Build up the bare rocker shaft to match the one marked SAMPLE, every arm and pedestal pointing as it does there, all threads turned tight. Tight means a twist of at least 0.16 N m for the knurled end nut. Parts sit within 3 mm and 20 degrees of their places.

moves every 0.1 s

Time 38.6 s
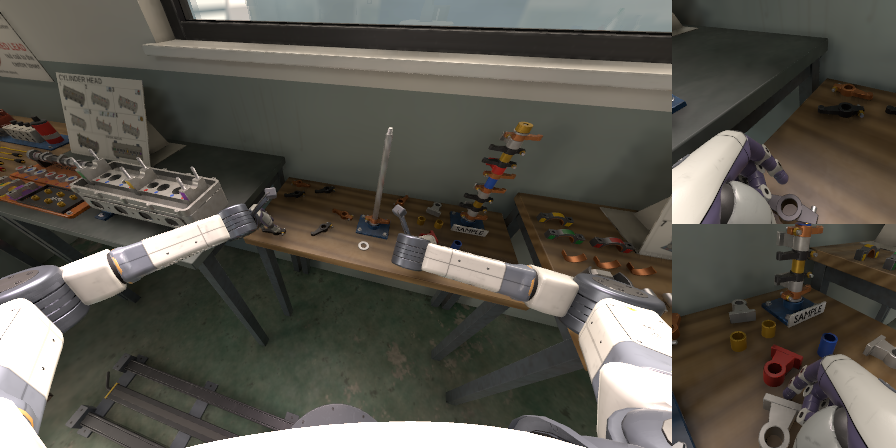C546 R561642354486586548596500528042t515508625i515586626m506544575r490540566l478539560e615594284 L451635374540587530560500420025t515481625i515426625m506457574r490460566l479460559e388583281 E496546

Rt500503500i500496500
Rt500503500
Rt500503500i500496500
Rt500503500i500496500
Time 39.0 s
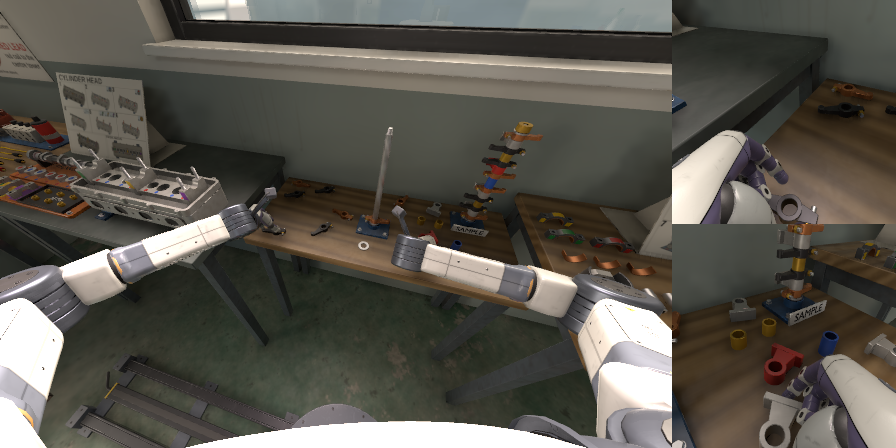C546 R560642354486586548596500528037t515511625i515582626m506544575r490540566l478539560e614594284 L451635374540587530560500420025t515481625i515426625m506457574r490460566l479460559e388583281 E496546

Rt500503500i500496500
Rt500499500i500500499
Rt501505499i501494499m500500499r500500499l501500499
R500498500t501513498i502486498m500500497r500500497l501500497
R500491499t501519497i502481497e501494503
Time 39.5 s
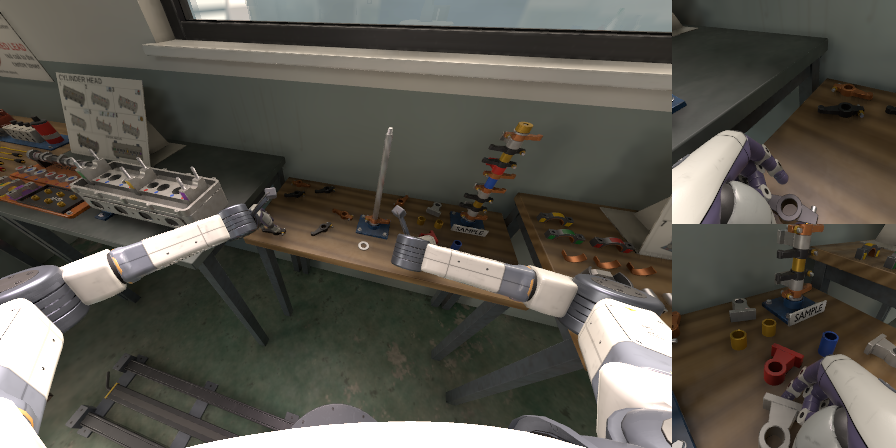C546 R560642354486586548596500528034t515513624i515579625m506544573r490540565l479539558e614594284 L451635374540587530560500420025t515481625i515426625m506457574r490460566l479460559e388583281 E496546

R500482499500499500500m500500497r500500497l501500497e504490503
R498471499500493500500t501520497i501480497m500500497r500500497e509484500 L500500500
R496461500500486500500m500500497r500500497l501500498
R495451503500480500500m500500497r500500497l500500498
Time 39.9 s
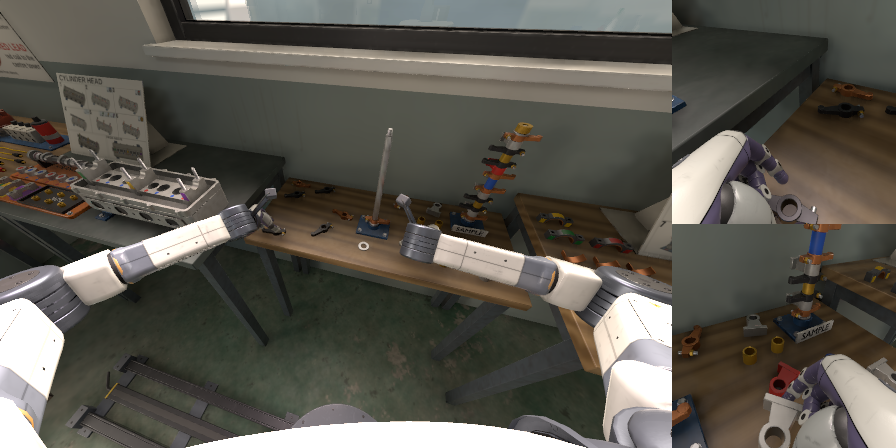C546 R560631354481587547593500537033t515514624i514578625m506544569r490540561l479539555e618588284 L451635374540587530560500420025t515481625i515426625m506457574r490460566l479460559e388584281 E496546

R494443507500478500500
R494439512500479500500m500500497r500501497l500501498e515469498
R495440516500481500500e511469501
R496439520500483500500m500500497l500501498e506472504
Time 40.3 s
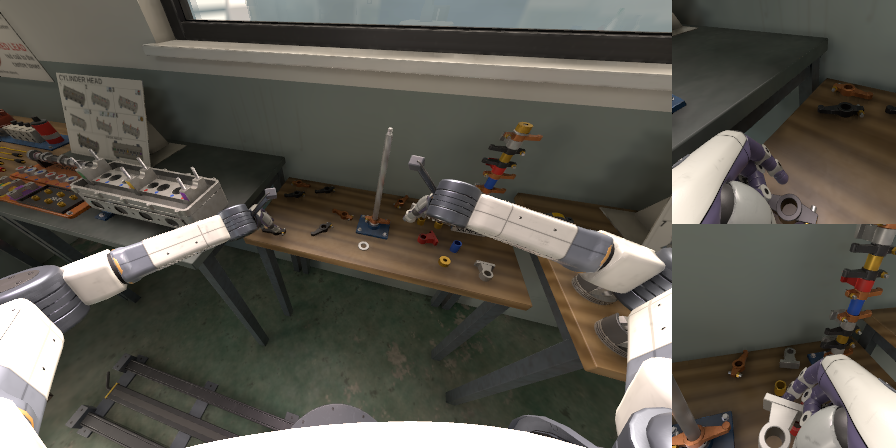C546 R556603359468587538576500565033t515514624i514578625m506544566r490541558l479540552e624575283 L451635374540587530560500420025t515481625i515426625m506457574r490460566l479460559e388584281 E496546

R496439521500484500500e501476507
R495439521500485500500m500501498r499501499l500501499e499478509
R495441521500486500500e495478512
R494442523500486501500
